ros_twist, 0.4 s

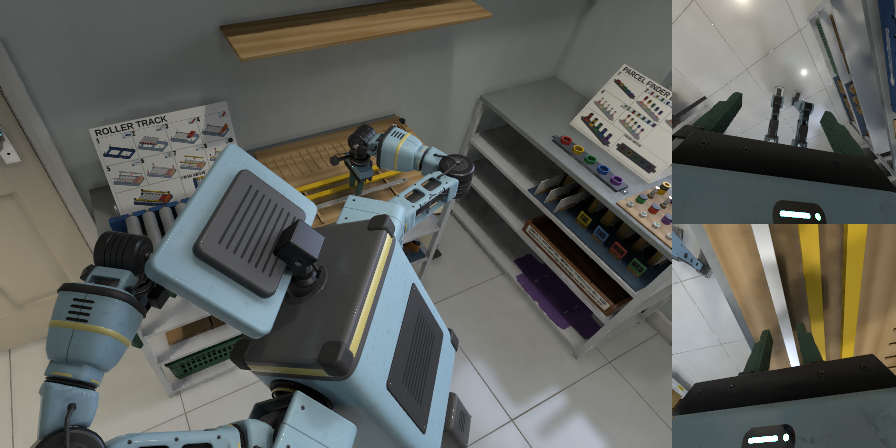R 190 -627 827, 0 0 -100, 71 -71 0, 34. L 413 129 1066, 0 0 -100, 0 -100 0, 110. Base. Camera -20 454 1880, 16 -64 -75, -95 -31 7

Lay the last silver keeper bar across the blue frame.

right_twist: {linear: {x: -0.006, y: -0.006, z: -0.072}, angular: {x: 0.00, y: 0.00, z: 0.00}}
right_gripper: {position: 0.034}
left_twist: {linear: {x: 0.000, y: 0.000, z: 0.000}, angular: {x: 0.00, y: 0.00, z: 0.00}}
left_gripper: {position: 0.110}
cmd_vel: {linear: {x: 0.000, y: 0.000}, angular: {z: 0.000}}
